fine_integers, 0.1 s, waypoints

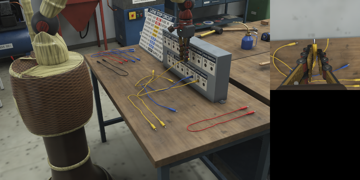R 675 -212 188, 0 0 -100, -2 -100 0, 10. Base. Camera -33 -1325 716, 31 82 -47, 92 -38 -7
67532,-21187,18772,31405,-250,51,1036,0,0,0

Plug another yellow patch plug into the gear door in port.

68309,-21220,18835,31408,-248,51,0,58,-52,6
